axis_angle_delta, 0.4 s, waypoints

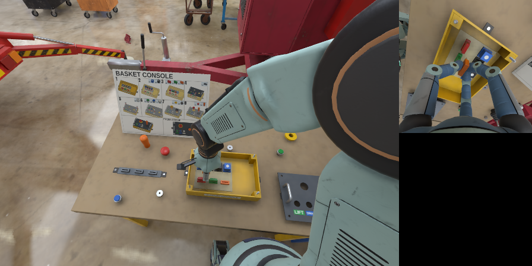R 289 216 108, 0 1 -100, 100 1 0, 3, tips 0 -13 146, 5 6 144, -6 6 144. Base. Camera 41 217 701, 57 5 -82, 10 -100 0

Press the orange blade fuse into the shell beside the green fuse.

position: -0.3 -7.6 -3.8; rotation: -0.99 0.10 -0.13 0.6; gripper: 2.2; thumb: 0.0 2.9 -1.9; index: -2.0 -2.2 -2.0; middle: 1.8 -2.0 -1.8
base: 0.0 0.0 0.0
